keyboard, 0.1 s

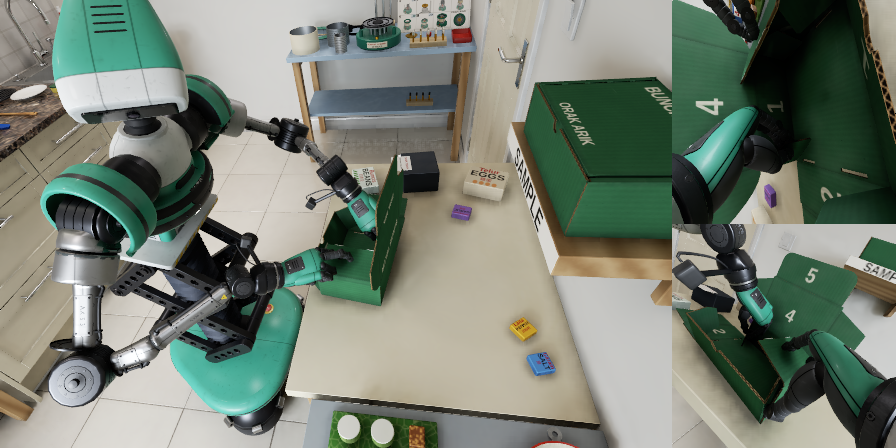R -97 700 583, 47 81 34, 82 -55 17, 96, tips 14 -10 122, 23 97 127, 6 106 125, -10 40 66, -22 39 59. L 40 732 722, 49 84 24, -28 -11 95, 0, tips 16 -38 123, 24 -51 125, 7 -49 124, -10 -43 56, -22 -42 51. Base. Camera 784, -8 69 72, 99 11 0

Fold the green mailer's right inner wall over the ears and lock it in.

R> index 0 1 0
